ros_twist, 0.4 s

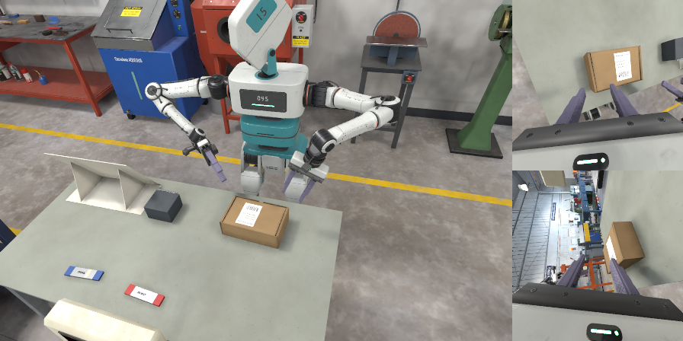R 399 -128 972, 69 70 -18, -26 1 -97, 60. L 483 198 1013, 8 -35 -93, -10 -93 34, 60. Base. Camera 1287 347 1869, -70 -25 -67, -28 96 -7

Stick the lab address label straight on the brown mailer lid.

right_twist: {linear: {x: 0.000, y: 0.000, z: 0.000}, angular: {x: 0.00, y: 0.00, z: 0.00}}
right_gripper: {position: 0.060}
left_twist: {linear: {x: 0.002, y: 0.006, z: 0.005}, angular: {x: 0.00, y: 0.00, z: 0.00}}
left_gripper: {position: 0.060}
cmd_vel: {linear: {x: 0.000, y: 0.000}, angular: {z: 0.000}}
